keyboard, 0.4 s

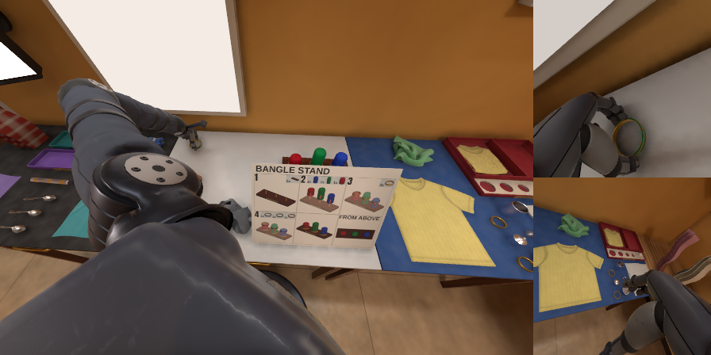R 565 251 5, 0 100 0, 71 0 71, 96, tips 15 -12 123, 21 106 124, 4 106 125, -13 107 122, -28 104 102. L -364 638 662, 0 100 0, 25 0 -97, 54, tips 15 -11 124, 24 -80 125, 6 -79 125, -10 -41 58, -21 -40 52. Base. Head 45 55. Camera 1433, 0 82 57, 100 0 0

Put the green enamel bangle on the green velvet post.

L> d15 r29 s7 e5 x15 ring -1 -2 -2 little 0 -1 -1
